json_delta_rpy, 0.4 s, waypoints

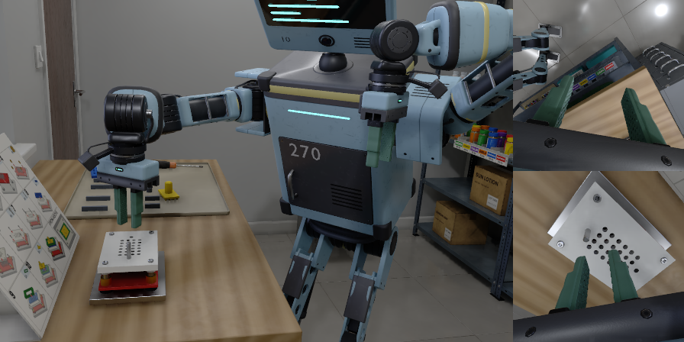R 631 -149 145, 0 0 -100, 17 -99 0, 23. L 381 247 295, 1 0 -100, 100 -1 1, 56. Base. Camera 1220 533 491, -80 -53 -26, -56 83 5

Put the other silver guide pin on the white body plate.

{"right": {"position": {"x": -108.3, "y": -105.1, "z": -10.0}, "rotation": {"roll": 0.0, "pitch": 0.5, "yaw": 0.5}}, "left": {"position": {"x": -0.2, "y": -0.5, "z": -0.3}, "rotation": {"roll": 0.1, "pitch": 0.0, "yaw": 0.0}}}
